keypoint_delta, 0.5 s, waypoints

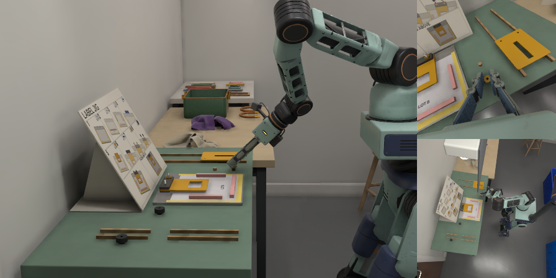R 74 480 1744, -67 70 24, 33 0 94, 18. Base. Camera 514, 0 23 97, 100 2 0

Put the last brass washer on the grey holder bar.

R501459500505500516494500483
